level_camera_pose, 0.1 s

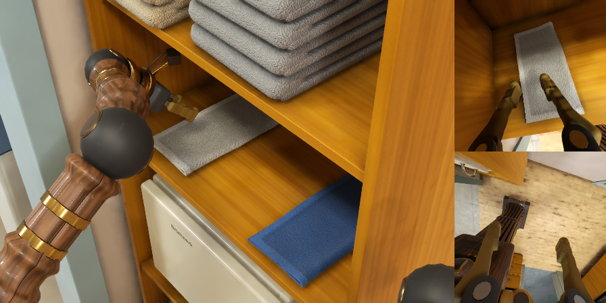R 173 734 360, 0 100 0, 63 0 -77, 100. L -117 821 1023, 53 74 42, 63 0 -78, 36. Camera 2137, -2 68 74, 100 4 0
R543683340500600500563500423100 L471705506553574542563500422036

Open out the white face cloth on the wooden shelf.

R543684340500600500563500423100 L465703505552574542563500422036
